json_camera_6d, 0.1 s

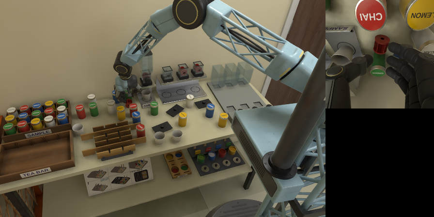R -193 -76 1401, -5 49 87, -98 16 -14, 27, tips 0 -26 175, 30 25 178, 0 25 178, -30 26 178. Base. Camera 962, 1 -75 -66
{"arm": {"position": [-0.193, -0.076, 1.401], "rotation": [0.208, 0.856, -0.473, -0.977, 0.159, -0.142], "gripper": 0.027, "thumb": [0.000, -0.026, 0.175], "index": [0.030, 0.025, 0.178], "middle": [0.000, 0.025, 0.178], "ring": [-0.030, 0.026, 0.178]}, "base": [0.000, 0.000, 0.000]}

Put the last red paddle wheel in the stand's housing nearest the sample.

{"arm": {"position": [-0.194, -0.066, 1.409], "rotation": [0.190, 0.860, -0.474, -0.980, 0.137, -0.143], "gripper": 0.030, "thumb": [0.000, -0.028, 0.176], "index": [0.030, 0.025, 0.178], "middle": [0.000, 0.025, 0.178], "ring": [-0.030, 0.025, 0.178]}, "base": [0.000, 0.000, 0.000]}
